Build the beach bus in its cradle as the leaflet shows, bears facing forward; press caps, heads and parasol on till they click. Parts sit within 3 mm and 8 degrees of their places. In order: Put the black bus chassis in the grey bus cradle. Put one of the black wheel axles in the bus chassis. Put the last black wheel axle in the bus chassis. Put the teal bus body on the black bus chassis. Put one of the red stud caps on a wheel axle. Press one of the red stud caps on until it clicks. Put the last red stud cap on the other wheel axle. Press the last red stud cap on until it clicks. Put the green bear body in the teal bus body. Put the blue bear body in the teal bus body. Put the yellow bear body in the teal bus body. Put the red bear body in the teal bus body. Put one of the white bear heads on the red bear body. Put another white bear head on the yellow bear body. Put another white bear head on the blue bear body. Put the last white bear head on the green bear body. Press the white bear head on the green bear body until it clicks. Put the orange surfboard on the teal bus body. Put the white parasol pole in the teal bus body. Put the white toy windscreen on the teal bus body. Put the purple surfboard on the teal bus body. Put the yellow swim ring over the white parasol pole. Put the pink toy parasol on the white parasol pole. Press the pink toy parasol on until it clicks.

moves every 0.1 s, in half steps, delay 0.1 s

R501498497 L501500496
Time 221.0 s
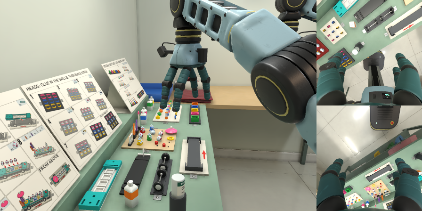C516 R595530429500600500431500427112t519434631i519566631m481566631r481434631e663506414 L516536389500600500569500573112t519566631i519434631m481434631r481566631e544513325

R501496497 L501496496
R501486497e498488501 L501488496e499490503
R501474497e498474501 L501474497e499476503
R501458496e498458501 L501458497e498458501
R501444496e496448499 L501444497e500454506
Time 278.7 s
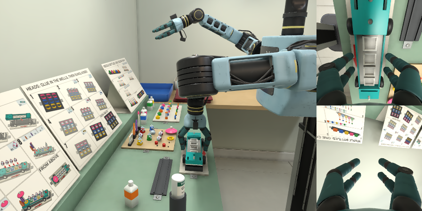C516 R494492547405517475527513405040t519472631i519528631m481528631r481472631e616514566 L533601456500600500401500516069t519543631i519457631m481457631r481543631e521522384

R440396322563472645500e387634487
R467372372577500644500e398592481
R496372436585528637500e424548483
R522390467591542629500e444522486
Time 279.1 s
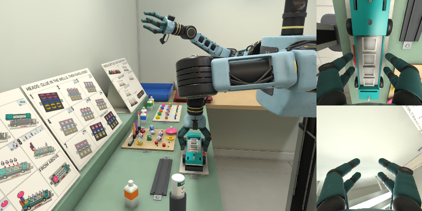C516 R487474528414462467503560420040t519472631i519528631m481528631r481472631e600531564 L533601456500600500401500516069t519543631i519457631m481457631r481543631e521522384

R541418455598542624500e454508489
R553452422606534619500e455508488
R557494386613524613500e453502487
R555540363618514604500e455500486
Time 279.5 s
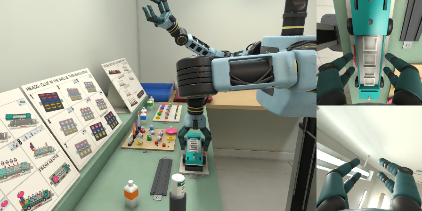C516 R495463518444434451440574469040t519472631i519528631m481528631r481472631e593532562 L533601456500600500401500516069t519543631i519457631m481457631r481543631e521522384

R550588355622504597500e455496486
R540630362627494586500e457496486
R530666381628486577500
R518692408629482564500
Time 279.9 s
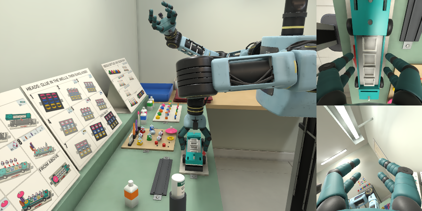C516 R503485492476468408406532513040t519472631i519528631m481528631r481472631e586532560 L533601456500600500401500516069t519543631i519457631m481457631r481543631e521522384

R511708441627478552500
R505710477625476540500
R500702513620474531500
R497684544614474521500e462484484
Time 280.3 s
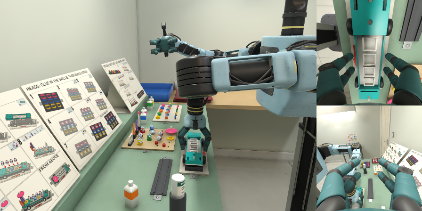C516 R504517487488524404401501512040t519472631i519528631m481528631r481472631e581529558 L533601456500600500401500516069t519543631i519457631m481457631r481543631e521522384

R496660565607476513500e467486484
R497634580598480505500e469486486
R499608585587484501500e474484488
R501584585577488496500e477482489
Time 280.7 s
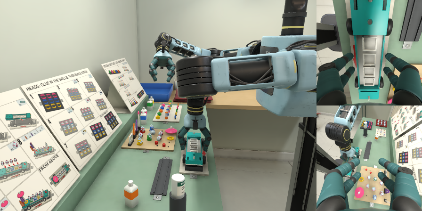C516 R504543500497572430400493497040t519472631i519528631m481528631r481472631e576527556 L533601456500600500401500516069t519543631i519457631m481457631r481543631e521522384

R503562580566490495500e480484490
R503544569556492495500e484490491
R503530556543494495500
R504518541530496496500
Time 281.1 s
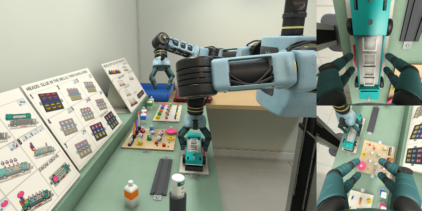C516 R504554515503592460401499490040t519472631i519528631m481528631r481472631e574525555 L533601456500600500401500516069t519543631i519457631m481457631r481543631e521522384

R504510524520498497500
hold
hold
hold
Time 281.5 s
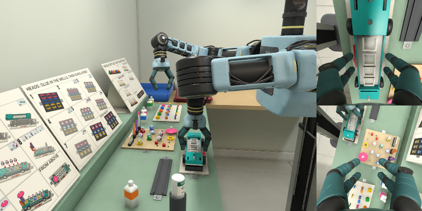C516 R504555517504594466401500489040t519472631i519528631m481528631r481472631e573524555 L533601456500600500401500516069t519543631i519457631m481457631r481543631e521522384

hold
hold
R499490479t500506500i500494500m500494500r500506500 L501480496
R495480457 L499458492
R488478424t500506500i500494500m500494500r500506500 L490432478
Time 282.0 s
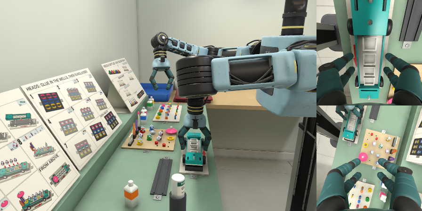C516 R503553514504594466401500489030t519477631i519524631m481524631r481476631e572524554 L533597456500600500401500516069t519543631i519457631m481457631r481543631e521521383

R483484400t500501500i500498500m500498500r500502500 L481414464
R481498381t500507498i500490497m500490497r500510497 L472400451
R480510380t500501500i500498500m500498500r500502500 L468390441
R484528395t500506498i500491497m500491497r500509497 L467384437
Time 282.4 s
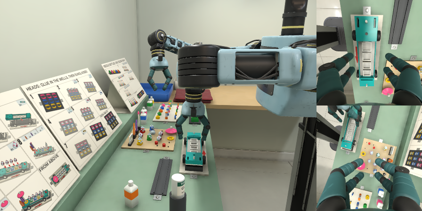C516 R500553495504594467401500489020t519481631i519518630m481518630r481482630e564524547 L528580448500600501401500516069t519543631i519457631m481457631r481543631e522513374

R489546417t500499501i500501501m500502501r500498501 L464382436
R494562443i500502501m500502501r500498501 L460390429
R496572459 L452404419e529460422
R498580471t500499500 L444432403
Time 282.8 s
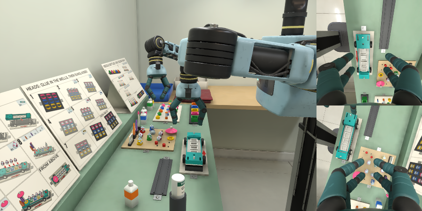C516 R498562486504594466401500489021t519481631i519518631m481519631r481481631e560528543 L522564437500600501401500516069t519543631i519457631m481457631r481543631e525506361

R498582475 L437458391
R498582477 L433480384
R498582477 L430492381
R498582477 L429498379
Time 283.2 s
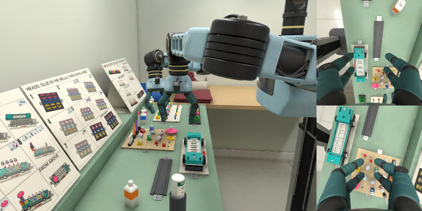C516 R498576481504594466401501489022t519481631i519519631m481519631r481481631e560534541 L511559419500600501401500516069t519543631i519457631m481457631r481543631e532505345

R498582477 L430500381
R500582477 L434502386
R499580479 L439508396
R500572481 L453514415
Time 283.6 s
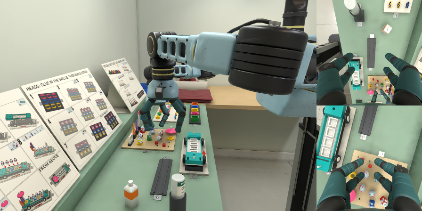C516 R497590477504594466401501489022t519481631i519519631m481519631r481481631e559539538 L499559400500600501401500516069t519543631i519457631m481457631r481543631e540509335

R499558485 L465520438
R501536491 L481516464
hold
R502504499
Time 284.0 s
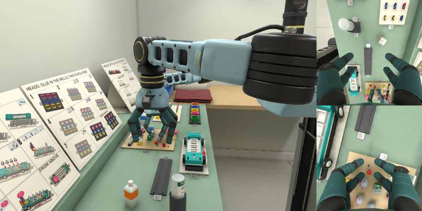C516 R497598475504594466401500489022t519481631i519519631m481519631r481481631e559542535 L494562392500600501401500516069t519543631i519457631m481457631r481543631e542510332

hold
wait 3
L503498503
R501498504
hold
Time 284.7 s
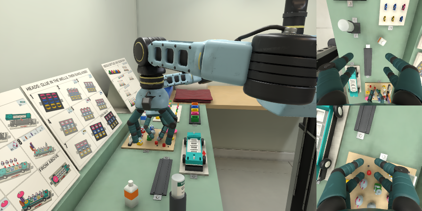C516 R497598475504594466401500489022t519481631i519519631m481519631r481481631e559543535 L495562392500600500401500516069t519543631i519457631m481457631r481543631e542510332

hold
L503498501
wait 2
R503514501
R505530502
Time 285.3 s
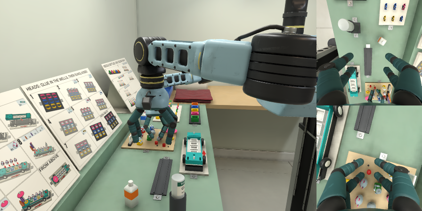C516 R496599476504594466401500489022t519481631i519519631m481519631r481481631e559543536 L495562392500600500401500516069t519543631i519457631m481457631r481543631e542510332

R505540502
R503538503498502501500
R503526501
R503512501
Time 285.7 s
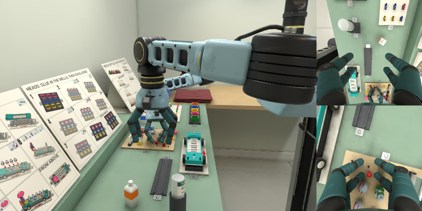C516 R497604476504594465401500490022t519481631i519519631m481519631r481481631e560545535 L495562392500600500401500516069t519543631i519457631m481457631r481543631e542510332

L503498501
Rt500505500i500495500m500495500r500505500
hold
Rt500505500i500495500m500495500r500505500
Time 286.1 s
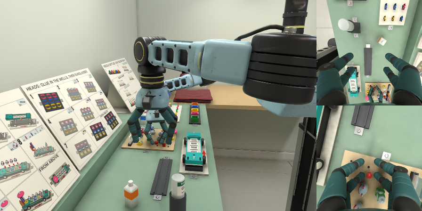C516 R497605476503594465400500490014t519485631i519515631m481515631r481485631e560545535 L495562392500600500401500516069t519543631i519457631m481457631r481543631e542510332

Rt500501499i500498499m500498499r500502499
Rt500505498i500493497m500492497r500507497
Rt500508497i500487495m500487495r500513495
Rt500510497i500485494m500484494r500516494
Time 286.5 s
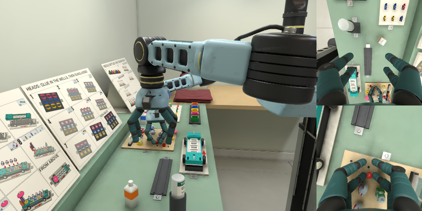C516 R497605476503594465400500490003t519490629i519509629m481513630r481487630e560545535 L495562392500600500401500516069t519543631i519457631m481457631r481543631e542510332

Rm500485494r500515494
Rt500501500i500497499m500489496r500511496
Rt500496501i500505502m500497499r500503499
hold
hold
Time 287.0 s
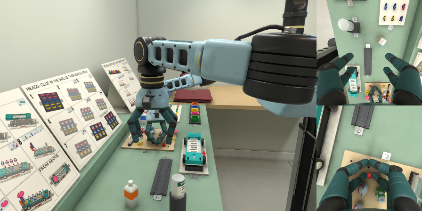C516 R497605476503594465400500490000t519490629i519507628m481513631r481487631e560545535 L495562392500600500401500516069t519543631i519457631m481457631r481543631e542510332

Rt500502500i500497499m500491497r500509497
Rt500507498i500490496m500485494r500515494
Rt500507497i500490495m500485493r500515493
Rt500504498i500493497m500486494r500514494
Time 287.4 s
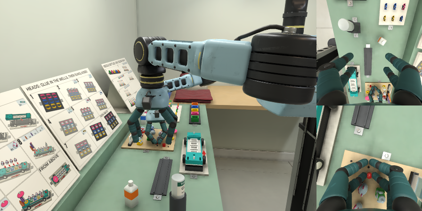C516 R497605476503594465400500490000t519492629i519505628m481512631r481487630e560545535 L495562392500600500401500516069t519543631i519457631m481457631r481543631e542510332

Rt500496503i500507504m500499501r500501501
R504490501t500496503i500507504
R509476501t500497502
R519454500
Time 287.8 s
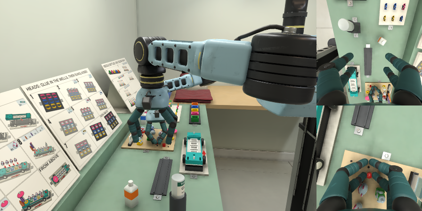C516 R497604476503594465400500490004t519489631i519510631m481514632r481486632e560545535 L495562392500600500401500516069t519543631i519457631m481457631r481543631e542510332

R535434498500498500500m500497499r500503499
R560424495i500501500
R589426494r500504499
R616444492m500496499
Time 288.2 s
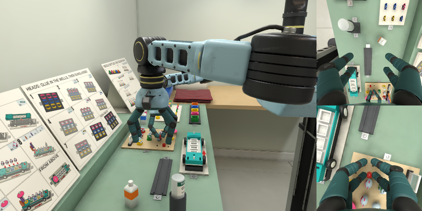C516 R503594475503594466401499490007t519489631i519511631m481514632r481486632e564541542 L495562392500600500401500516069t519543631i519457631m481457631r481543631e542510332

R633466491
R636488489501498497500m500496498r500504498
R632500489m500495498r500505498
R614510491
